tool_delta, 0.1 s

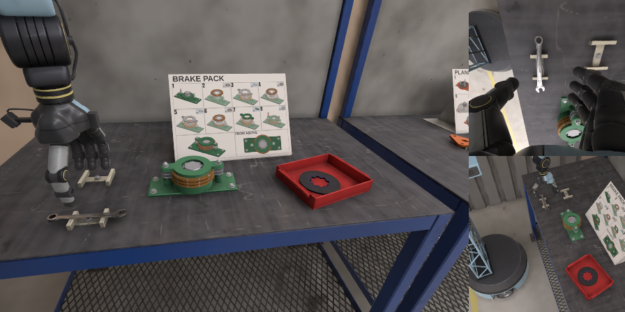R -328 328 474, -1 100 4, -10 -4 99, 100, tips 0 -67 176, 30 57 178, 0 56 178, -30 57 178. Base. Camera 447, 2 49 87, 100 -4 0

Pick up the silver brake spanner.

R525483504499500494482t500509500i500488500m500489500r500489500 B500500500
